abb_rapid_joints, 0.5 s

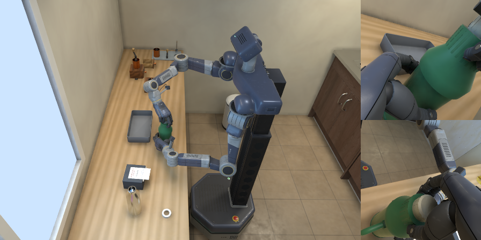R joints 18 86 -91 68 123 -82 -84, 454 -2 221, 0 1 -100, -64 77 1, 50, tips 15 14 124, 23 79 125, 5 79 125, -10 43 56, -22 42 51. L joints 54 15 -64 78 88 -60 -9, 456 6 108, -28 -90 -34, -95 30 0, 71, tips 15 -6 125, 24 -92 125, 6 -92 125, -10 -42 56, -22 -42 51. Torso joints 683. Base. Camera 416 1204 1346, -3 -74 -67, -100 1 3
T_ROB_R: MoveAbsJ [18.3,85.7,-91.0,68.2,123.3,-81.7,-83.7], vmax, fine, tool0;
T_ROB_R: g_MoveTo 49.6;
T_ROB_R: Set_thumb [15.2,14.3,124.4];
T_ROB_R: Set_index [23.2,79.1,125.5];
T_ROB_R: Set_middle [4.9,78.7,125.3];
T_ROB_R: Set_ring [-10.5,42.7,56.1];
T_ROB_R: Set_little [-21.9,41.8,51.1];
T_ROB_L: MoveAbsJ [53.9,15.4,-64.1,78.2,88.5,-60.4,-8.9], vmax, fine, tool0;
T_ROB_L: g_MoveTo 70.9;
T_ROB_L: Set_thumb [14.7,-5.9,124.7];
T_ROB_L: Set_index [23.5,-91.9,125.3];
T_ROB_L: Set_middle [5.5,-91.7,125.3];
T_ROB_L: Set_ring [-9.9,-42.0,56.3];
T_ROB_L: Set_little [-21.7,-42.0,50.6];
Set_torso [683.0];
Set_base [0.0,0.0,0.0];

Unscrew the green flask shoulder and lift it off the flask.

T_ROB_R: MoveAbsJ [3.5,86.0,-90.8,51.2,120.2,-104.5,-115.8], vmax, fine, tool0;
T_ROB_R: g_MoveTo 34.6;
T_ROB_R: Set_thumb [17.4,55.6,111.4];
T_ROB_R: Set_index [21.3,57.2,121.2];
T_ROB_R: Set_middle [5.2,57.7,119.0];
T_ROB_R: Set_ring [-10.7,43.0,55.8];
T_ROB_R: Set_little [-21.2,40.9,51.8];
T_ROB_L: MoveAbsJ [53.7,15.4,-64.1,77.6,88.8,-60.2,-9.6], vmax, fine, tool0;
T_ROB_L: g_MoveTo 56.3;
T_ROB_L: Set_thumb [18.2,-50.0,115.1];
T_ROB_L: Set_index [22.0,-68.9,124.5];
T_ROB_L: Set_middle [5.4,-70.6,122.3];
T_ROB_L: Set_ring [-10.4,-41.5,57.0];
T_ROB_L: Set_little [-21.0,-41.3,51.2];
Set_torso [686.3];
Set_base [-0.1,0.0,0.0];
